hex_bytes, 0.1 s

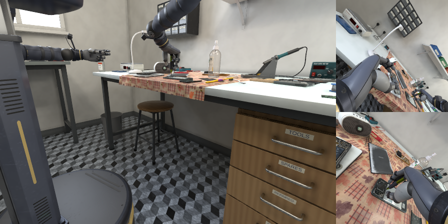R 17 39 958, 9 99 13, 68 -16 72, 24, tips 15 28 125, 24 66 126, 6 67 125, -10 40 63, -22 39 56. L -383 -48 1110, 97 0 -24, -24 0 -97, 35, tips 15 -22 124, 24 -72 125, 6 -72 125, -10 -40 66, -22 -39 59. Base. Camera 856, 0 29 96, 100 0 0

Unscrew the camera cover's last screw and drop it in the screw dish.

80B7FD7FF8047B39E1C168008008008008008008008008007FF7FA80D800800800800800800800800800A3C800800800800800800800800800800800800800800800800800800
